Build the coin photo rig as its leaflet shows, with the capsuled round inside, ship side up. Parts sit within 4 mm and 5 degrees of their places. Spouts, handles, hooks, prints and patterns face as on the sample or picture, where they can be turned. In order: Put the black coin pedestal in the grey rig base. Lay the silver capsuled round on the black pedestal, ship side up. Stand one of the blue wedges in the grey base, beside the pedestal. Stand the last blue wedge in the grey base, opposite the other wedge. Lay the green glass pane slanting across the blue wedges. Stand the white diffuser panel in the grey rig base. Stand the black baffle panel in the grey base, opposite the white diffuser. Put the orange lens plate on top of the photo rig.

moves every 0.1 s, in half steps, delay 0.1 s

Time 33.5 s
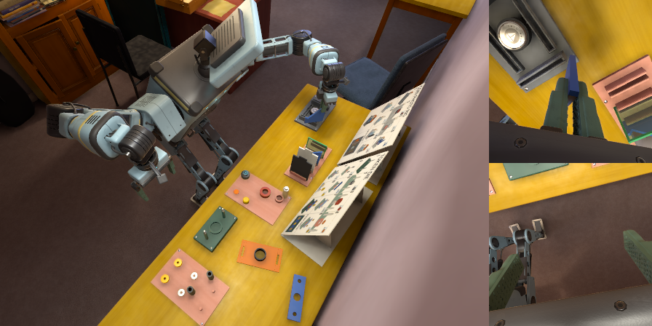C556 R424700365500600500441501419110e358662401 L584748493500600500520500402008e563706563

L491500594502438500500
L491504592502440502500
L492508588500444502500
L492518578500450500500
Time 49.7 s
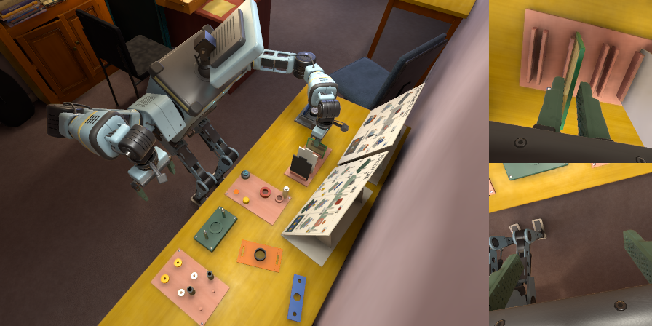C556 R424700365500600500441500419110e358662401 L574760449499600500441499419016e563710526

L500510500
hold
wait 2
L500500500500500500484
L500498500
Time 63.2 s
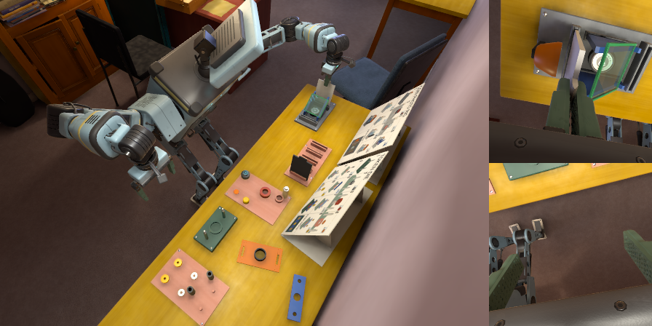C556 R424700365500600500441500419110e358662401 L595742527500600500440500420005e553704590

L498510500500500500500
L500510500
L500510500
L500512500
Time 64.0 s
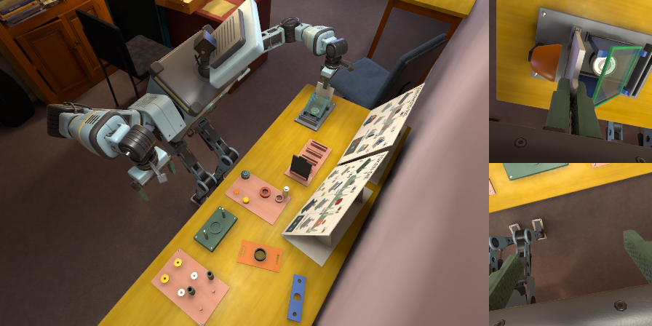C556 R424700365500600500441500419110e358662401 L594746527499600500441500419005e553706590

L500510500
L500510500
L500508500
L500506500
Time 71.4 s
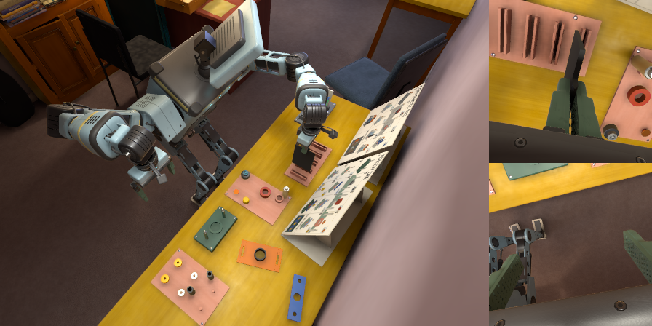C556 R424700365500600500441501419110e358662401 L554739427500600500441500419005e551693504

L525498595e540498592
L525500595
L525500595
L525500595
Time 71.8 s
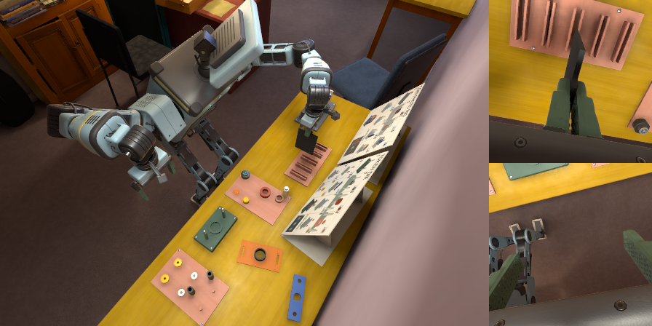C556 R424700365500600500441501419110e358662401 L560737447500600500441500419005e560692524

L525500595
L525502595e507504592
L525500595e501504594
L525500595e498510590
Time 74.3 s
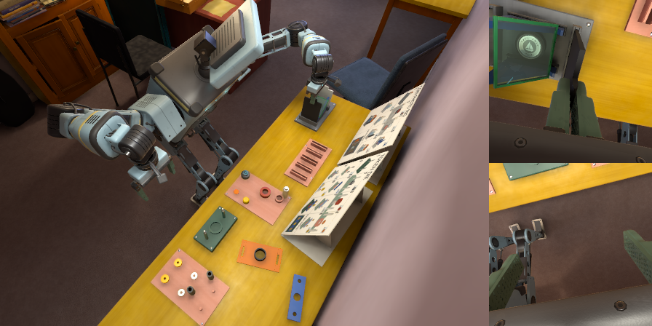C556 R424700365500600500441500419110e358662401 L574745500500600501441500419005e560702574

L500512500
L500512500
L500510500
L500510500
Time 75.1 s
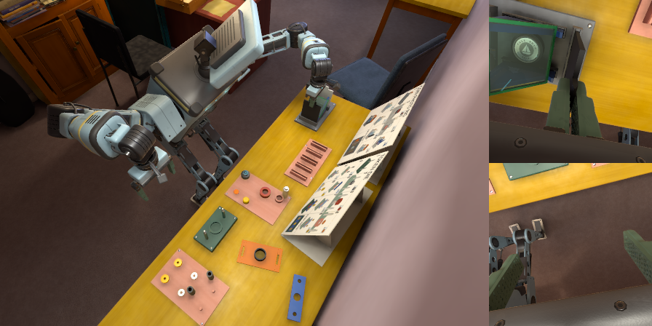C556 R424700365500600500441500419110e358662401 L574749500500600501441500419005e560703575

hold
hold
L500502500500500500514
L500498500
L500488500
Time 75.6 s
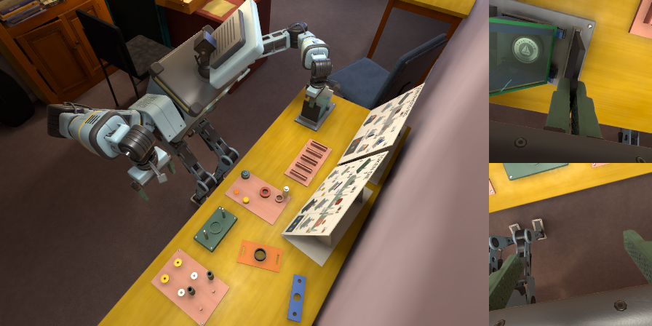C556 R424700365500600500441500419110e358662401 L574750500500600501441500419010e560704575

L500476500e498484500
L500464498
L498454496
L493450490500502500500
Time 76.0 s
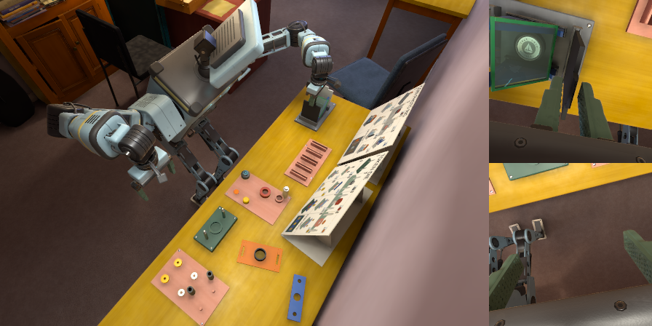C556 R424700365500600500441500419110e358662401 L574745500500600501441500419019e560701575

L485448477500506500540
L470458454500512500540
L457470432500516500537
L450484421500518502500e510472428
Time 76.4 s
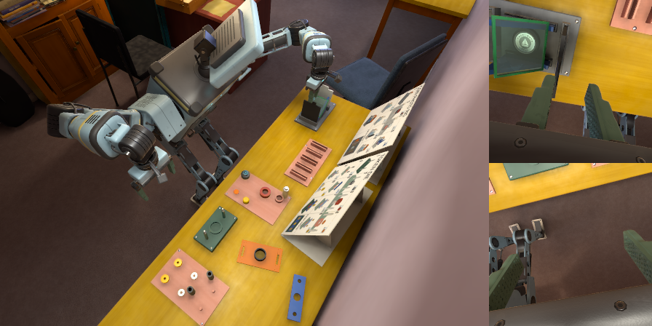C556 R424700366500600500441500419110e358662401 L570734494500600500437500422041e561697569

L446492417500518502500e508478424
L446496417500518500500e506486422
L446498419500520500500e502488422
L448496419500520500500e496484420
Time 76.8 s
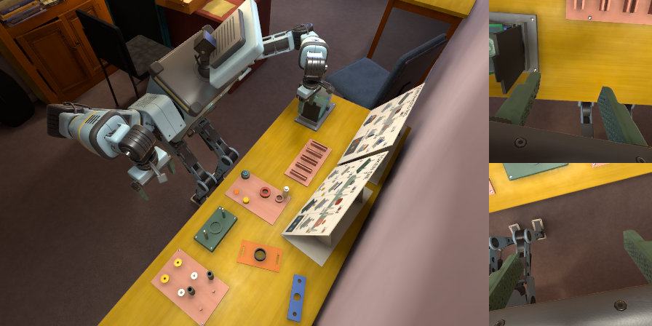C556 R424700365500600500441500419110e358662401 L559732476500600501427500432064e563692552

L448496417498520500500
L446496417498518500500
L446498419500518502500
L448498419500520502500
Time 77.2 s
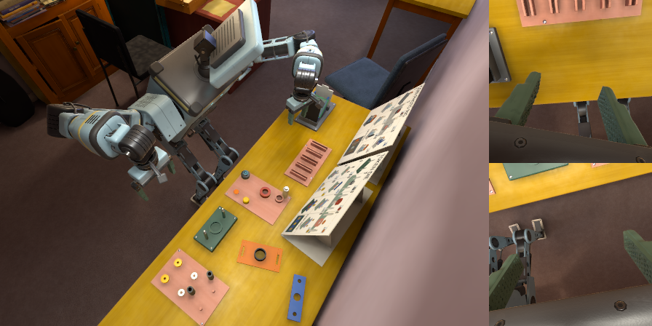C556 R424700365500600500441500419110e358662401 L547731458500600501418500443064e561689533

L450498421498518500500e472488421
L455496430498516500500
L461496442498514500500
L472498459498510500500
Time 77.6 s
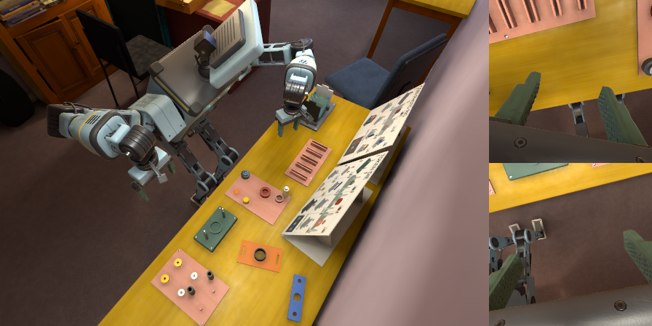C556 R424700365500600500441500419110e358662401 L536730441499600501411499455064e555688515

L483500475500506500500
L493500488
hold
hold
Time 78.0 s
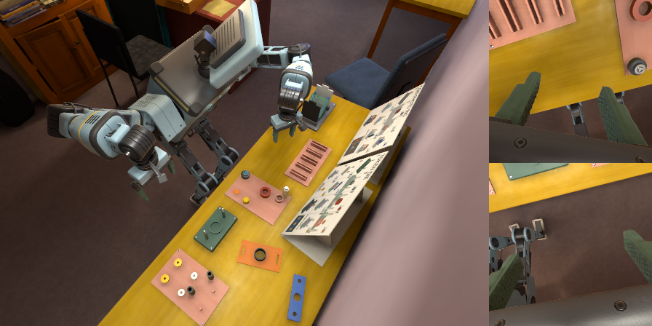C556 R424700365500600500441500419110e358662401 L531730435499600501408500460064e552688508

hold
B502498496
B508494485
B516487470
B524480456
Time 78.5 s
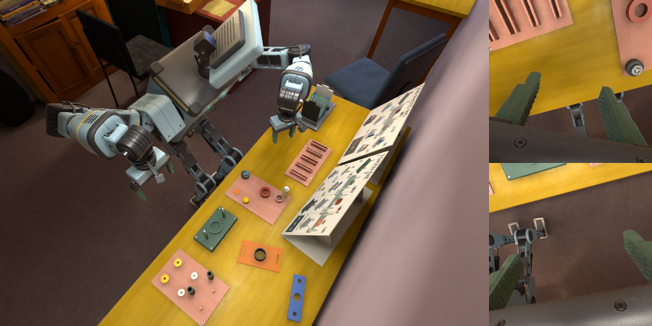C556 R422699365500600500440500420110e356662401 L530730432499600500408499462064e552688504

B531474444
B535470436
B536468431
B536468431
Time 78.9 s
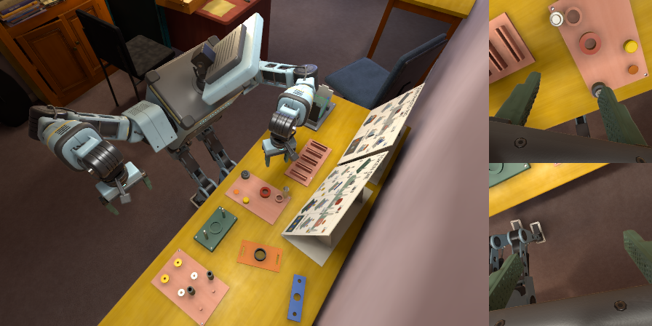C556 R403700351500600500427500431110e343662398 L520730400499600501403499477064e554688468

B534470435
B530474443
B525479454
B518485467
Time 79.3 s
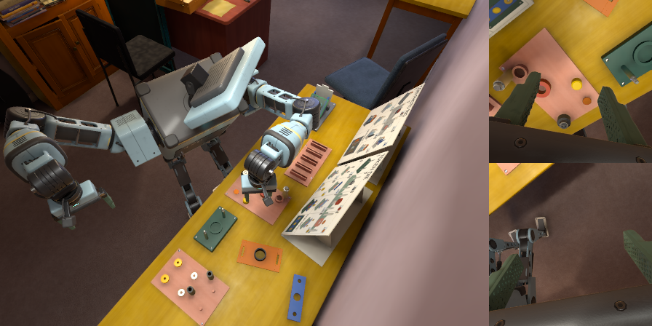C556 R375700339501600500415501447110e327662397 L501730364499600501400499497064e547688425

B509492482
hold
hold
hold
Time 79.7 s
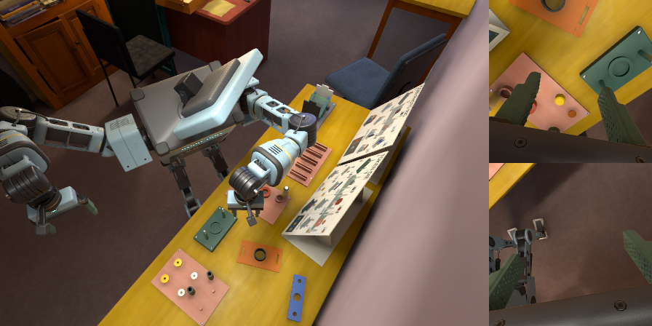C556 R366700336501600500412501453110e321662398 L492730353500600501400500504064e543688410

hold
hold
L500500500
hold
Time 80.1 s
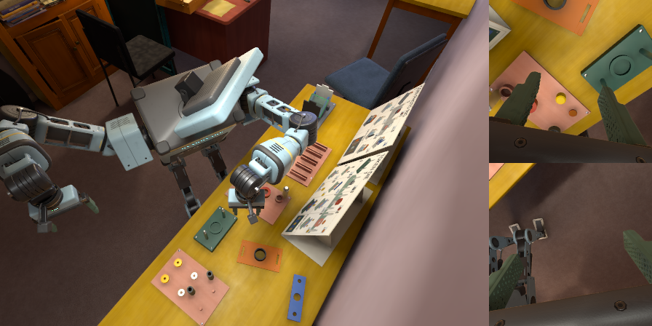C556 R366700337500600500412500452110e322662398 L493730353499600501400499503064e543688411

hold
hold
L502508495
L506520489500502500500
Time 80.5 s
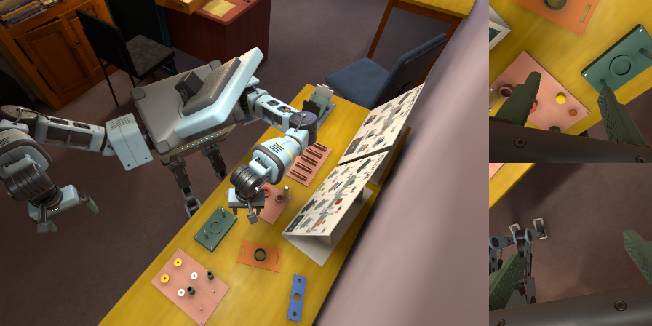C556 R366700337500600500412500452110e322662398 L493730354499600501400499503064e543688411

L511534480500506500500
L516546472500506500500
L520562466500508500500
L522572458500510500500
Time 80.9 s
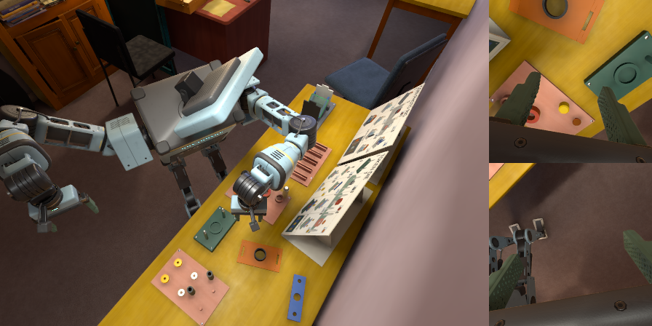C556 R366700337500600500412500452110e322662398 L495737349499600501400499507064e543692409

L525578455500510500500e489536485
L525578455498510501500e487536484
L523576458497510499500
L521572461497510499500
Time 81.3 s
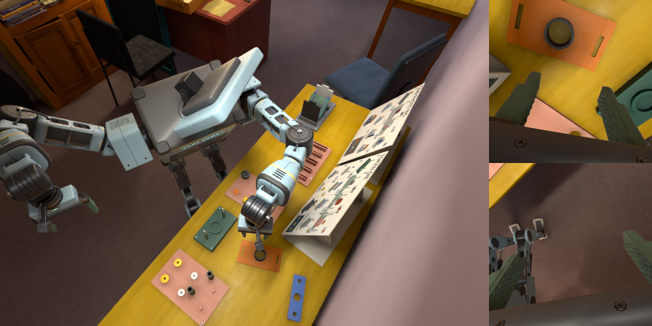C556 R366700337500600500412500452110e322662398 L500754340499600501401499514064e541701406

L517566469500508500500
L514556477500506500500
L509540485
L505526491
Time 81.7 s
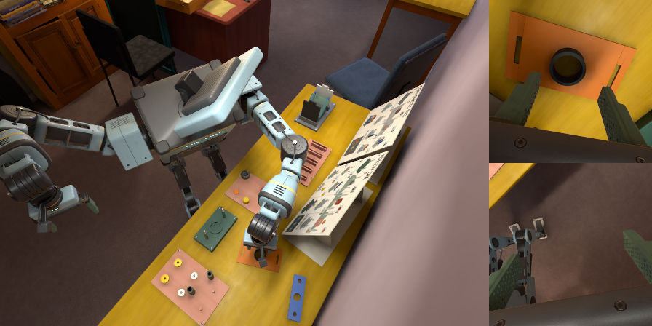C556 R366700337500600500412500452110e321661398 L504768333499600501402499521064e537710403

hold
L500504500
hold
hold
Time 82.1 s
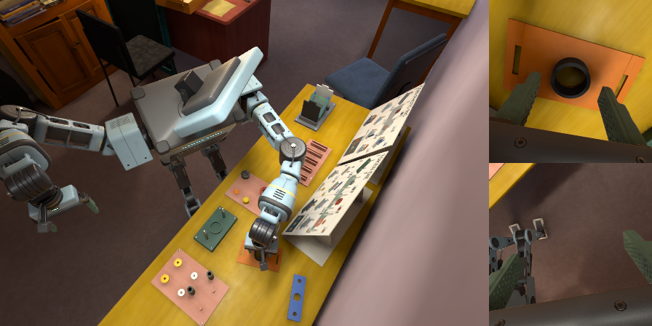C556 R366700337500600500412500452110e321661398 L505772332499600500402499521064e536712402

L499502498
L499506498500502500500
L500510500
L500512500
L500512500
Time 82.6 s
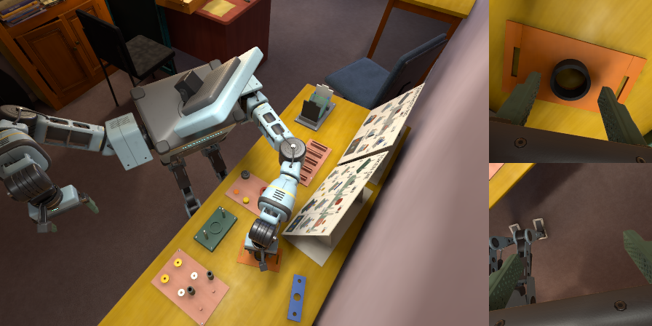C556 R366700337500600500412500452110e321661398 L505773332499600500402499522064e536713402

L500512500
L500510500
L500510500
L500512500
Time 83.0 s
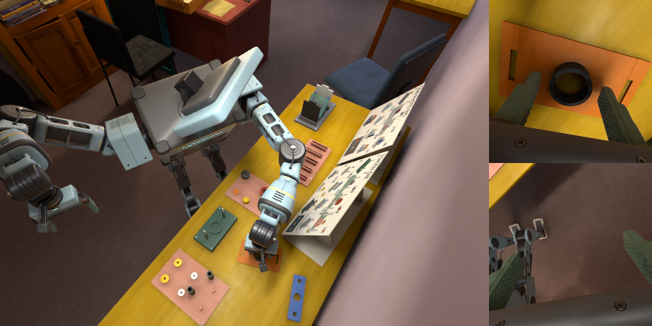C556 R366700337500600500412500452110e321661398 L505776332499600500402499522064e536714402

L500512500
L500510500
L500510500
L500510500
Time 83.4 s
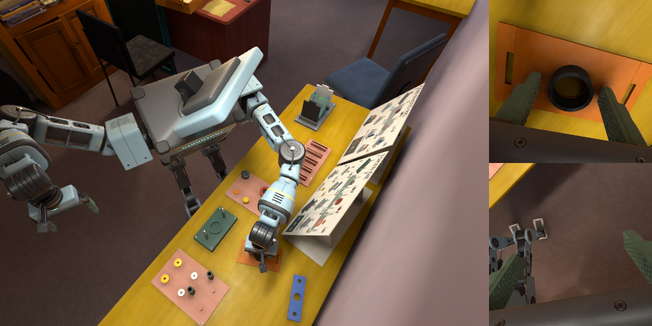C556 R366700337500600500412500452110e321661398 L505778332499600500402499522064e536715402

hold
hold
hold
L500500500500500500476
L500498500
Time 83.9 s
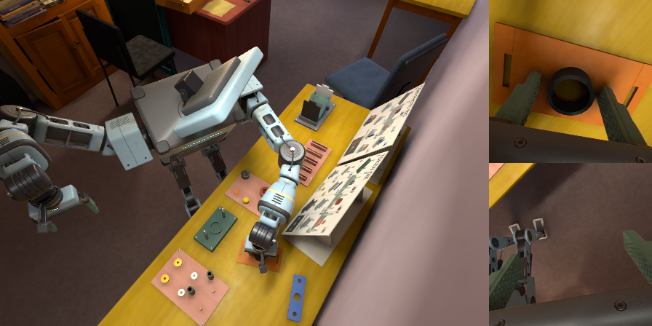C556 R366700337500600500412500452110e321661398 L505779332499600500402499522064e536716402

L500488500
L500472500e502478499
L500448500
L500426500
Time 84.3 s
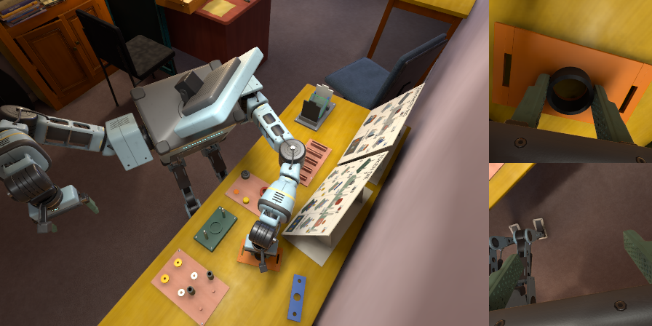C556 R366700337500600500412500452110e322662398 L505775332499600500402499522046e536714402

L502406499500500500493
L503398501500500500504
L505394507500498500500e501440508
L510396513500496500500
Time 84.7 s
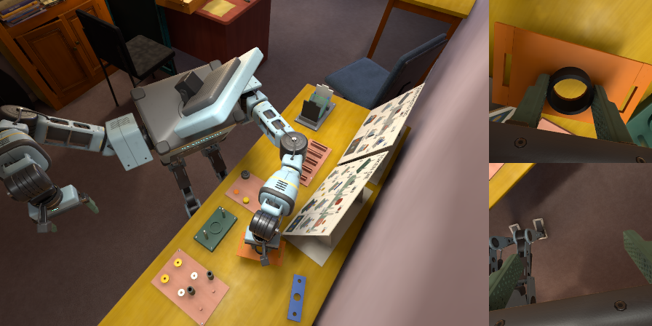C556 R366700337500600500412500452110e322662398 L505755332500600500402500521046e536705403

L519398520500494500500
L529404529500492500500
L541414541500488500500
L550426553502484499500e545462544
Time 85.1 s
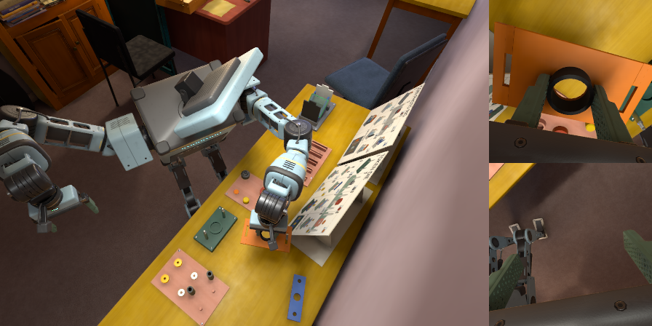C556 R366700337500600500412500452110e322662398 L511733337500600499401500516046e539693406

L559444562503480501500e555470555
L565460568501478502500e563478563
L570478573500478500500e566488570
L571490576502478499500
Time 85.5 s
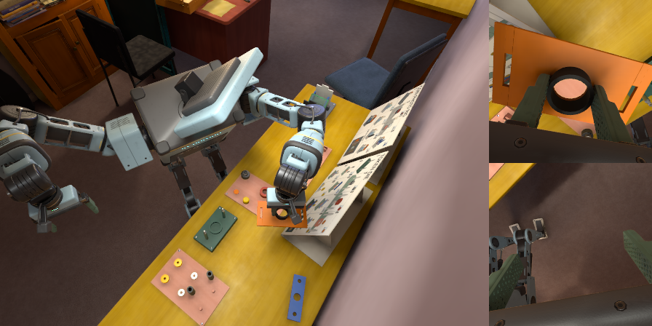C556 R366700337501600500412501452110e322662398 L524722351499600500400499501046e551686418

L574504578502476499500
L573512576500476500500
L572518574501478502500
L572520574501478502500e546514583
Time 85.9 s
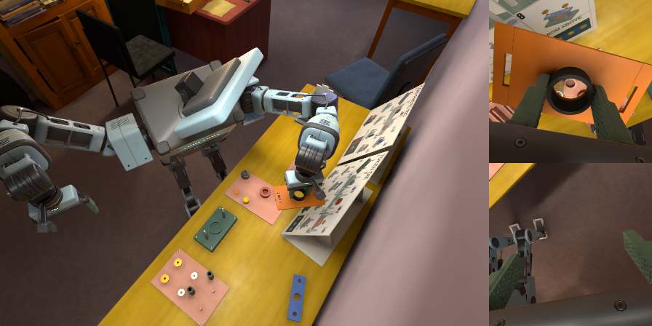C556 R366700337501600500412501452110e322662398 L540723368499600500401499483046e565688435

L571520576502478499500
L571520576502476499500
L570522575500476500500
L570520573500478500500
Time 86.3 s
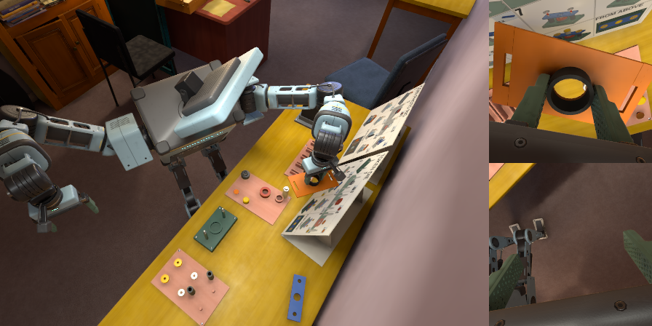C556 R366700337501600500412501452110e322662398 L556728385499600500406499466046e574693454

L563518567502480499500
L554516556502482499500
L539510540500488500500
L523506525500492500500e502502530
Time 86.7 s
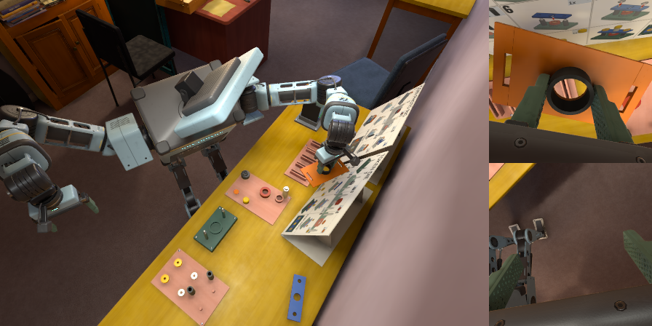C556 R366700337501600500412500452110e322662398 L569732398499600500412499452046e578698470

L511502511
hold
hold
L500500500 B499501501
B495504508
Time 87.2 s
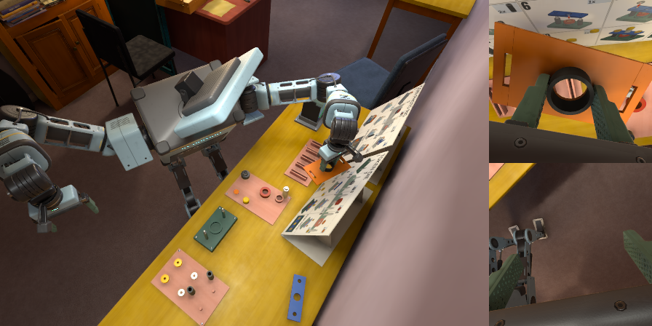C556 R366700337500600500412500452110e322662398 L571732400499600500413500450046e579699474

B488510522
B480517537
B472522550
L502498506 B466526560
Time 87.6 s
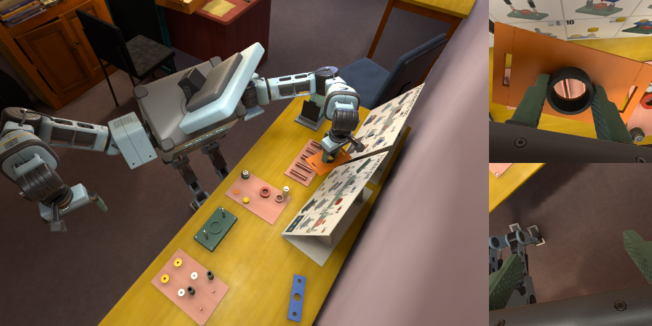C556 R375700339501600500415501447110e327662397 L576732415499600501416500445046e579699489

B462529567
B460530569
B461530567
B465527562
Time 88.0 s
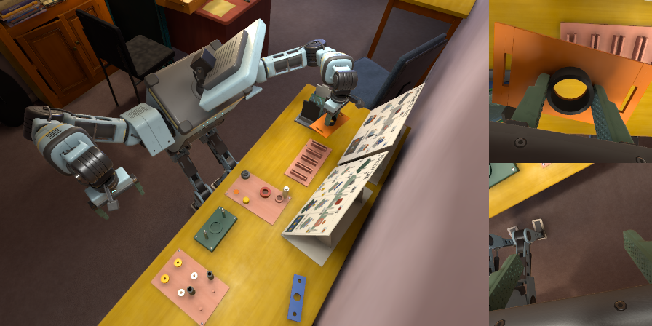C556 R404700351500600500427500431110e345662398 L585732465499600500429499430046e573699538

B470523554
B477518542
B485513528
B493506513
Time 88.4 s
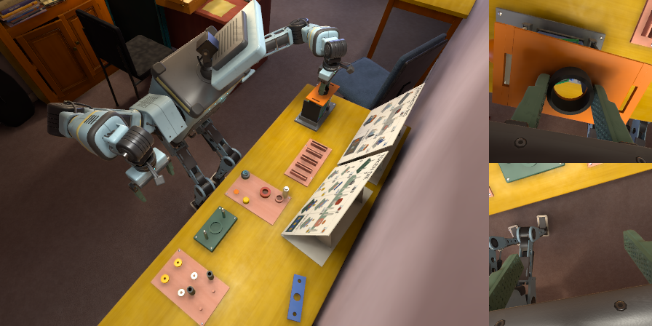C556 R425700366500600500440500420110e359662402 L585732508499600499442499419046e561699578

hold
hold
hold
hold
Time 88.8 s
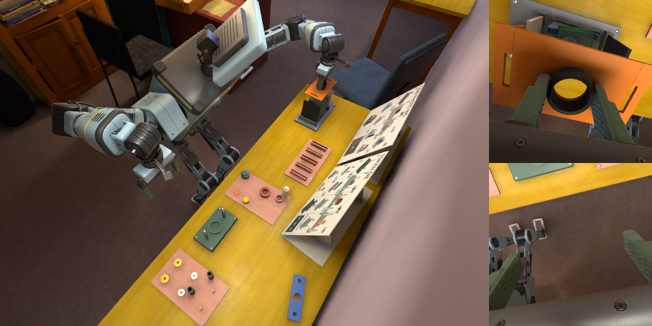C556 R427700367500600500442500419110e361662402 L584732513499600500444500417046e558699583

hold
hold
hold
L500510500
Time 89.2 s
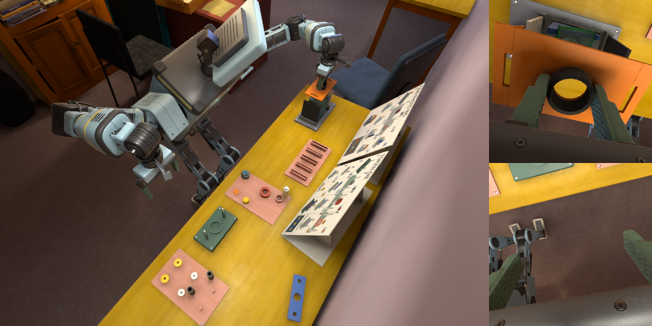C556 R427700367500600500442500419110e361662402 L584732513499600500444499417046e559699583

L500522500
L502528500
L502524498
L500514498
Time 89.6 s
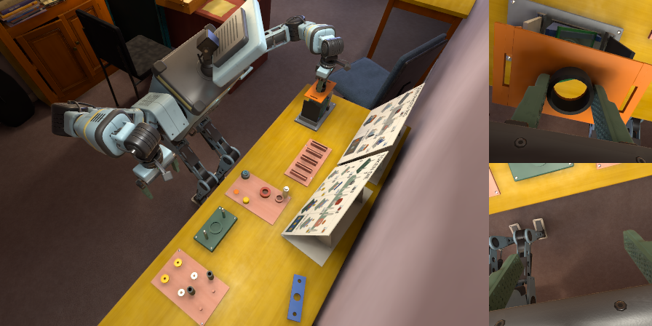C556 R427700367500600500442500419110e361662402 L584736514499600500444500417046e558700584

hold
hold
hold
L498502500
L498506498
